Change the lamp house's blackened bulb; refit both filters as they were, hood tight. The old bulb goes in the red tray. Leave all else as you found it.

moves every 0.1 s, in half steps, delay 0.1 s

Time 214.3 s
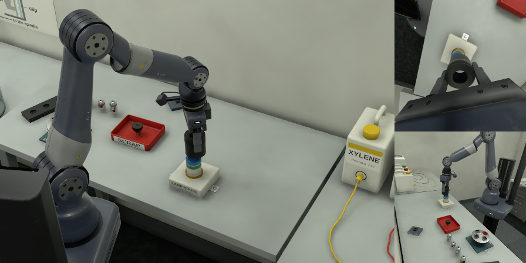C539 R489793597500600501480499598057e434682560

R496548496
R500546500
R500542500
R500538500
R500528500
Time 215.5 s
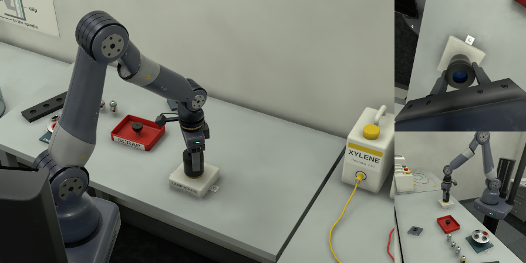C539 R488809596500600500479500598057e442686565

R500510500
R499508499
R499504499
R500498500
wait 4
R500500500500528500500
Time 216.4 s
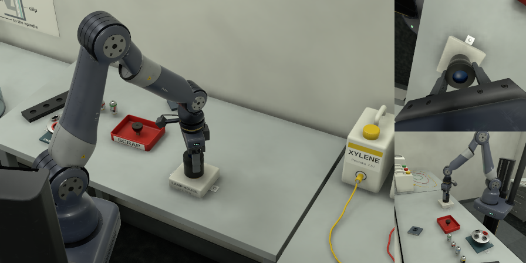C539 R488810597500600500479500598057e443686566

R500500500500558500500
R500500500500584500500
R500502500501600501500
R500502500501610501500
R500502500501612501500
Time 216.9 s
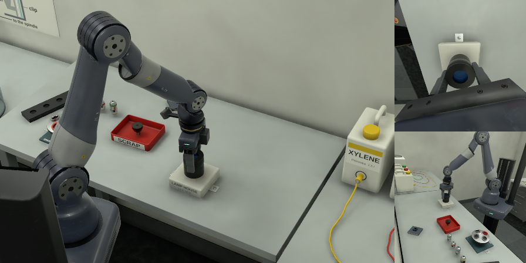C539 R488810597500600500536500593057e443686566

R500502500501610501500
R499502501501610501500
R500502503501612501500
R501502501503612500500
R501502501503612500500
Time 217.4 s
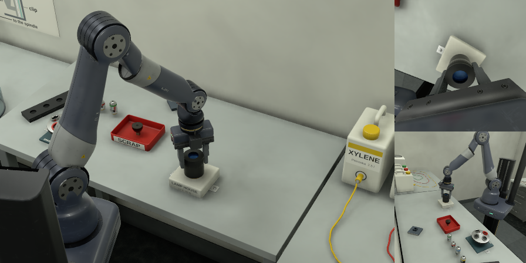C539 R488810596500600499599500515057e443686566

R501502501503610500500
R501502501503610500500
R501502501503612500500
R501502501503612500500
R501502501503612500500
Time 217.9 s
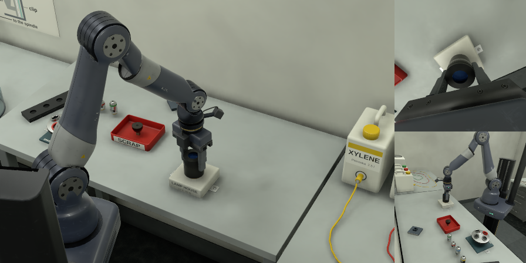C539 R488810596500600499563499423057e443686566

R503502500503612500500
R503502500503612500500
R503502500503612500500
R503502500504612499500
R503502500504612499500
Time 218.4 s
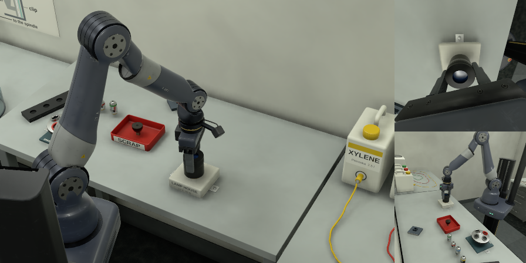C539 R487810597499600499465499407057e443687566

R503502500504612499500
R503502500504612499500
R503502500503604497500
R501502499501566499500
R501502499503516497512
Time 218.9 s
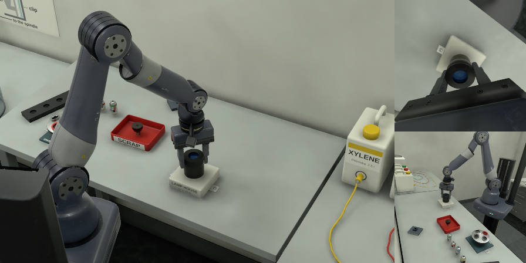C539 R488810597499600499402499482057e443687566

R501502499503460497500
R501500499501414499500
R499498499499392499500
R499498499499388499500
R500500500500386500500
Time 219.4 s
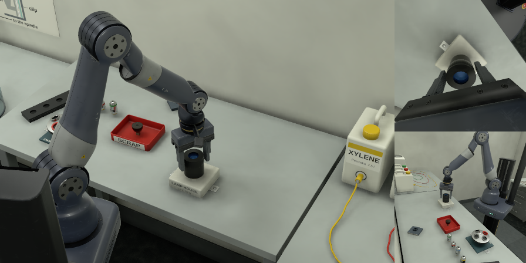C539 R488810597500600500418500443069e443687566

R500500500500388500500
R499500499501390499500
R499498499500390497500
R499498499499388499500
R500500500499388499500
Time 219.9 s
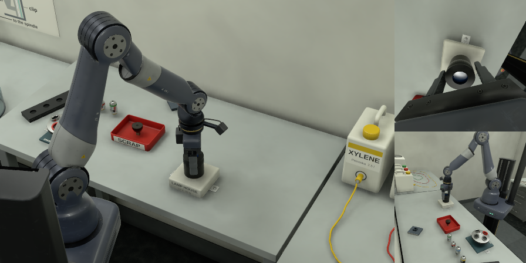C539 R488810596500600501509501400069e443686566

R500500500500390500500
R499500499500390500500
R499498499499388499500
R499498499499388499500
R499500501499388499500
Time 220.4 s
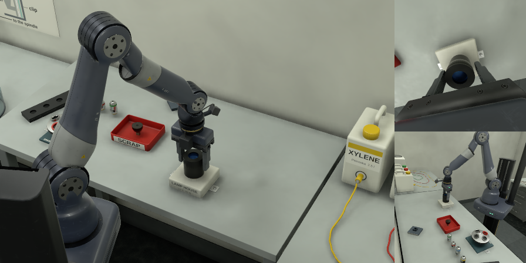C539 R488810596500600501590500457069e443686566

R500500500499388499500
R500500500500388500500
R499498499500388500500
R499498499499390499500
R499498499500388497500
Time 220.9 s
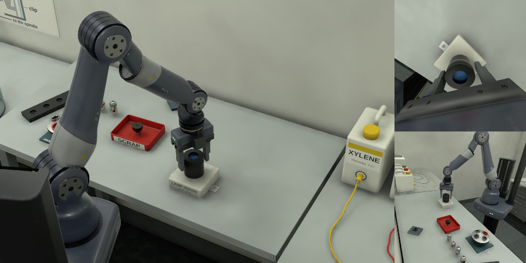C539 R488810597499600500582500557069e443686566

R500500500500390500500
R500500500500398500478
R500500500500432500500
hold
R499500499500496500500
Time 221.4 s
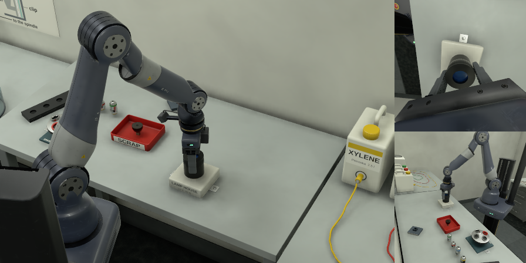C539 R488810597500600500505500600058e443686566

hold
hold
R499500499500546500500
R499500499500594500500
R499500499500610500500
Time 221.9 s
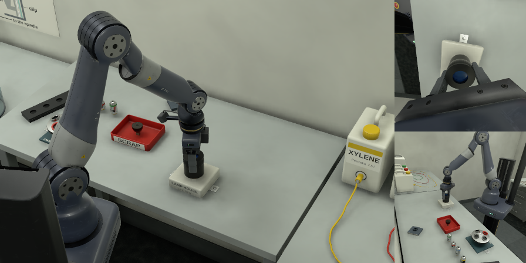C539 R488810597500600500516500599057e443686566

R499500499500610500500
R499500499501612501500
R499500499501614501500
R499500499501612501500
R499500499501612501500
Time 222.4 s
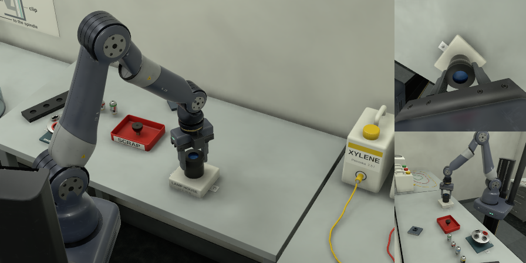C539 R488810597500600500593500536057e443686566

R499500499501612501500
R499500499503612500500
R499500499503612500500
R500500500503612500500
R500500500504612502500
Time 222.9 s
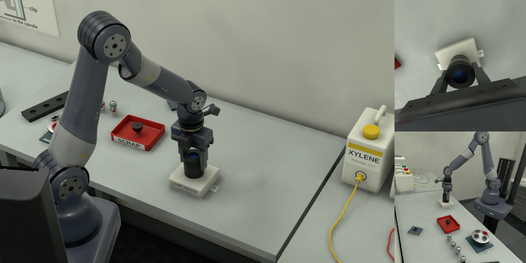C539 R488810597500600499578499437057e442686566

R500500500504612502500
R500500500504610502500
R500500500503612500500
R500500500503614500500
R500500500504612499500
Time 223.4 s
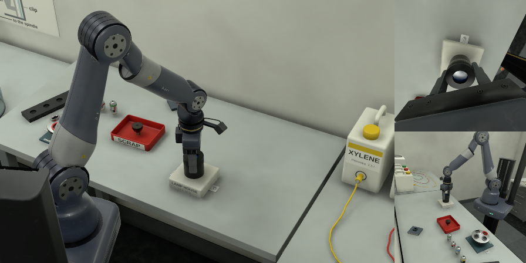C539 R488810597500600499485499401057e443687566

R500500500504610499500
R500500500504612499500
R500500500504612499500
R500500500503612497500
R500500500501612499500
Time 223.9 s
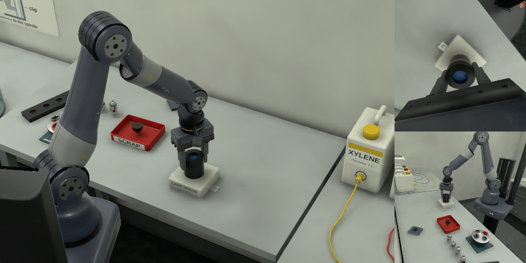C539 R488810597499600499407499464057e443687566

R499500499501604499500
R499500499501566499500
R499500499501518499512
R499500499501458499500
R499500499500412497500
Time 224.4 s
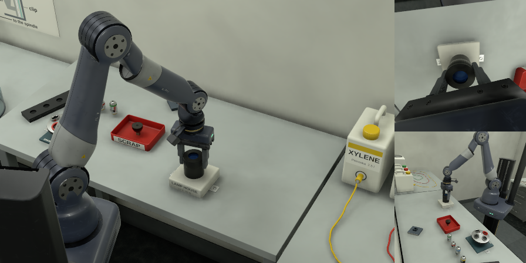C539 R488811597499600500405499532057e443687566

R500498500500392497500
R500498500500388500500
R500500500500388500500
R500500500500388500500
R499500499499388499500
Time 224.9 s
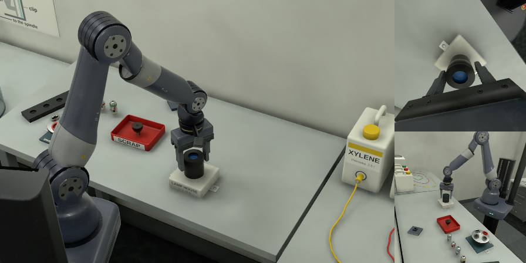C539 R488811597500600500418500442069e443687566

R499500499500388497500
R500498500500390500500
R500498500500390500500
R500500500500388500500
R499500499499388499500
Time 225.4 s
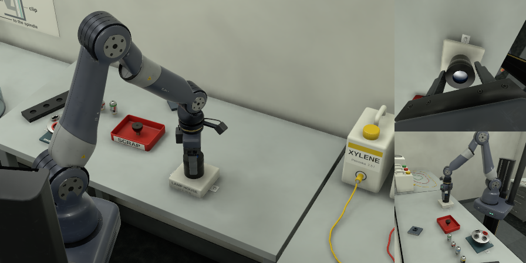C539 R488810597500600500509501400069e443686566

R499500499499390499500
R500500500500388500500
R500498500500386500500
R500498500499388499500
R499500499500390497500
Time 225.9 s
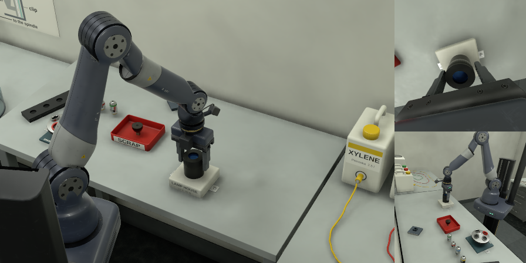C539 R488811597499600500591501458069e443687566

R499500499500388500500
R499500499500388500500
R500500500499388499500
R500500500499390499500
R500498500500396500478
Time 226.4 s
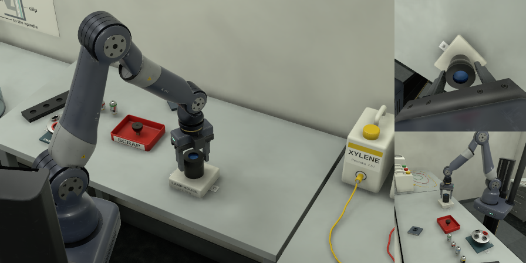C539 R488811596500600500582500557069e443687566

R500498500500434500500
R500498500501474499500
R499500499
hold
hold
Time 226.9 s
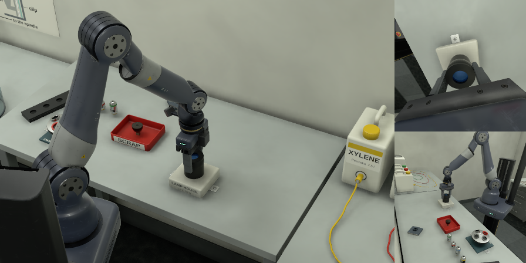C539 R488810597500600500543500590057e443687566

R499500499500548500500
R499500499500594500500
R499500499500610500500
R499500499501612501500
R499500499501612501500
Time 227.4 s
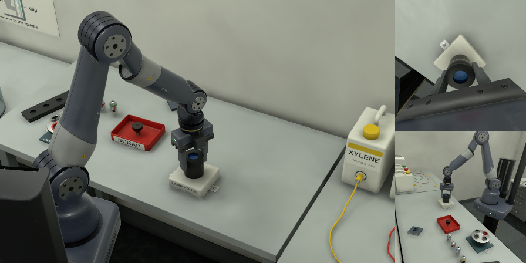C539 R488811597500600500589500545057e443687566

R499500499501610501500
R499500499501612501500
R499500499501612501500
R499500499503610500500
R500500500503612500500
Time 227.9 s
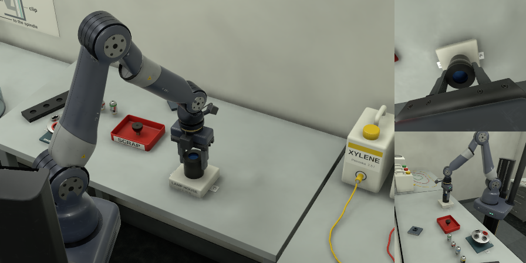C539 R488811597500600500584500445057e443687566

R500500500503612500500
R499500499503612500500
R500500500503612500500
R500500500503612500500
R500500500503612500500
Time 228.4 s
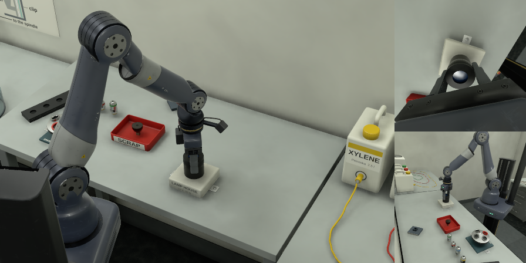C539 R488811597500600499495499400057e443687566

R500500500503612500500
R500500500503612500500
R500500500504612499500
R500500500504612499500
R500500500504612499500
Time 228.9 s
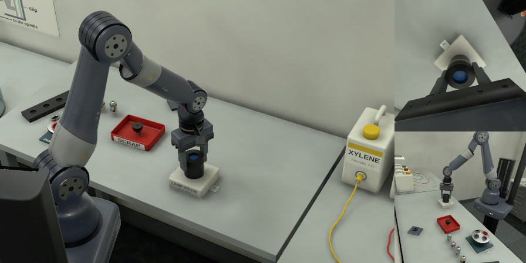C539 R488811597499600499411499454057e443687567

R500500500504612499500
R500500500501604499500
R499500499501566499500
R499500499501518499512
R499500499501458499500
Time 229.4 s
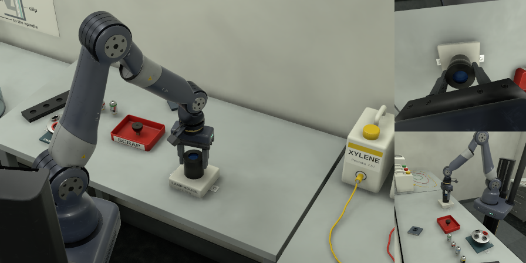C539 R488811597499600500406499533058e443687566

R500500500500412497500
R500498500500392497500
R500498500500388500500
R499500499500390500500
R500500500499388499500
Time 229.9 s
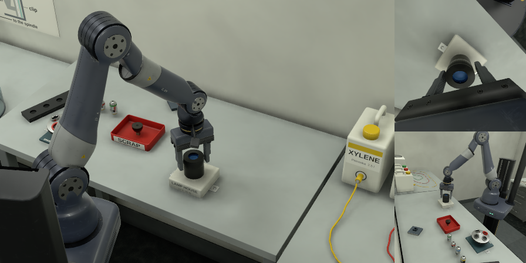C539 R488811597500600500413500451069e443687566

R500500500499388499500
R500500500500388500500
R499500499500390500500
R499498499500388500500
R499498499500388500500
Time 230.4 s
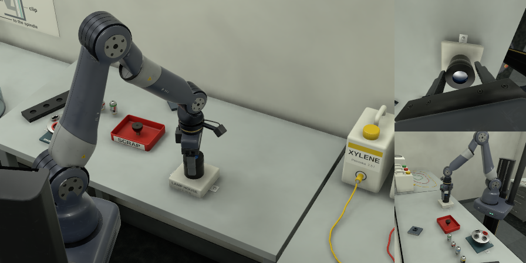C539 R488811597500600500499500400069e443687566

R500500500499390499500
R500500500500388497500
R500500500500388500500
R499498499500388500500
R500500500499390499500
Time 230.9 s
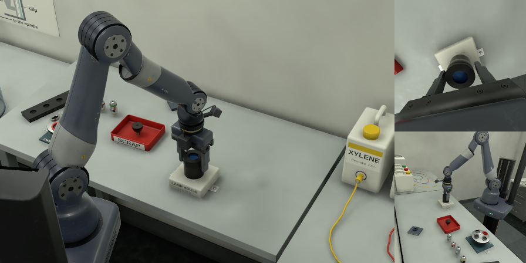C539 R488811597500600500586501449069e443687566

R500500500499390499500
R500500500500388500500
R499498499500388500500
R499498499500390497500
R499500499500388497500
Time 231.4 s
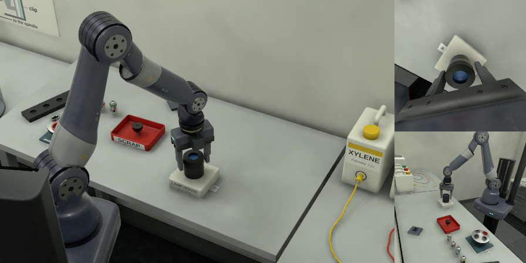C539 R488811597500600500588500548069e443687566

R500500500500394500482
R500500500500434500500
R500500500500476500500
hold
hold
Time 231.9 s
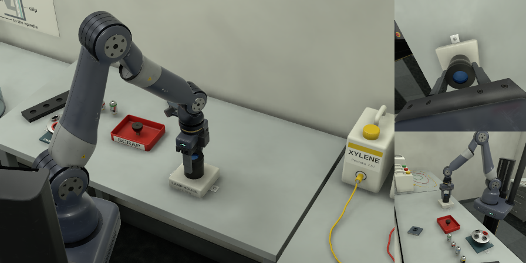C539 R488811597500600500544500590057e443687566

hold
R499498499500500500494
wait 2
R499498499500546500500
R499498499500594500500
R499498499500610500500
R499498499501610501500
R499498499501612501500
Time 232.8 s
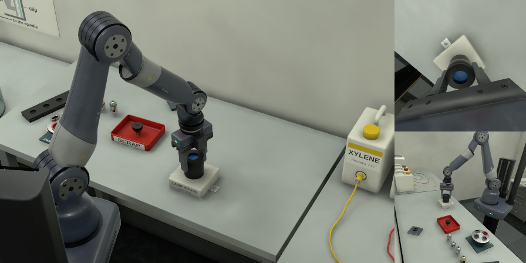C539 R488811597500600500584500554057e443687566

R499498499501612501500
R499498499501612501500
R499498499501610501500
R499498499501612501500
R499498499501612501500
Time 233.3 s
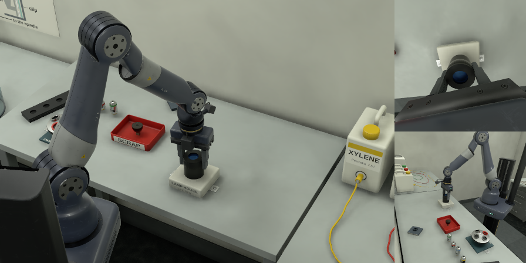C539 R488811597500600500589500455057e443687566

R499498499501612501500
R499498499503612503500
R499498499504610502500
R499498499503612500500
R500498500503612500500
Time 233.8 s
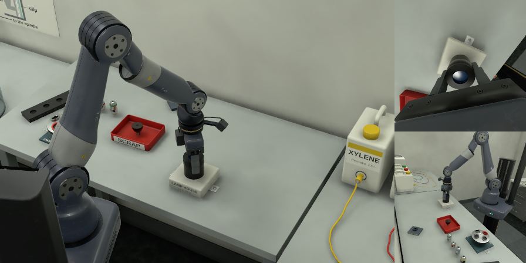C539 R488811597500600499506499400057e443687567

R500498500503612500500
R500498500503612500500
R500498500503610500500
R500498500503598500500
R500498500504584499500
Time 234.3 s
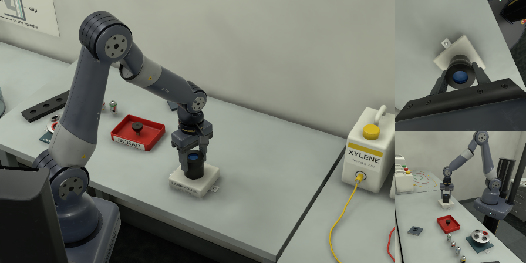C539 R488811597500600499417499445057e443687567

R500498500504564499500
R499498499501548499500
R499498499501538499500
R499498499501534499500
R499498499501532499500
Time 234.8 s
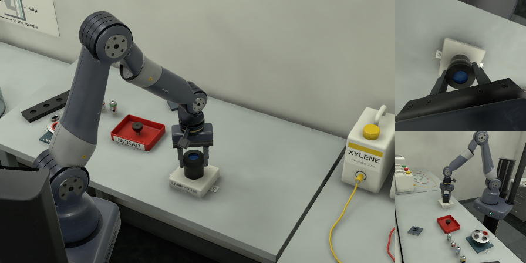C539 R488811597499600500400499499057e443687567

R499498499501532499500
R499498499501534499500
R499498499501532499500
R499498499500524500500
R499498499500516500500
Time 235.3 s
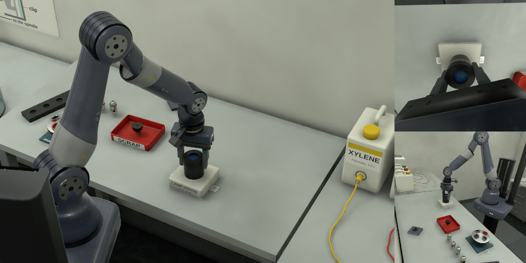C539 R488811597500600500404499528057e443687566

R499500499500500500500
hold
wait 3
R500500500500502500500
R500500500500508500500
R500500500500510500500
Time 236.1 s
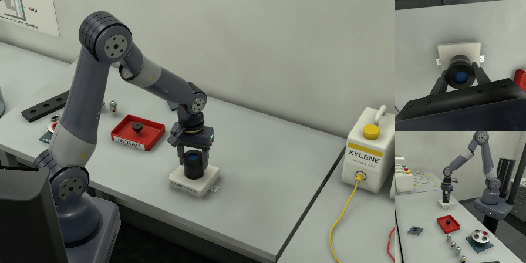C539 R488811596500600500405500531057e443687566

R500500500500508500519
hold
hold
R499498499500504500500
R499496499
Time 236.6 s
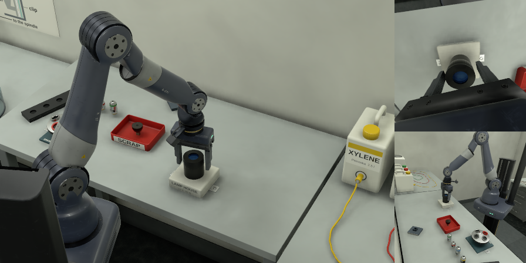C539 R488811597500600500406500535076e443687566

R499486499
R500472500
R499448499
R492428494
R477420483
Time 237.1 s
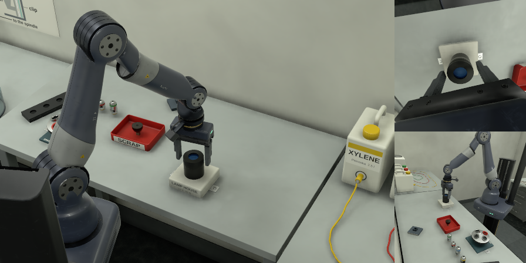C539 R488805596500600500407500536076e439685564

R465428475
R460442474
R465460475
R475478482
R485492489
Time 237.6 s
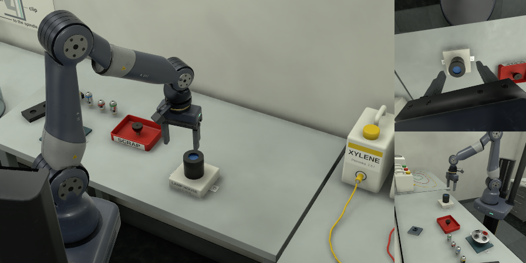C539 R479788591500600500407500536076e423678553

R493498495
hold
hold
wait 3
R500502500
hold
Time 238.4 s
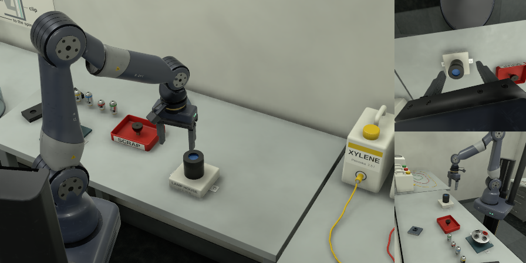C539 R477787589500600500407500536076e421678551

hold
hold
hold
hold
hold
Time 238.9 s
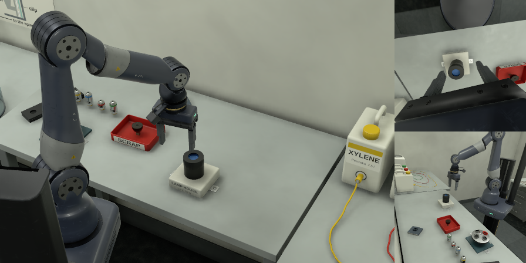C539 R477787589500600500407500536076e421678551

hold
hold
hold
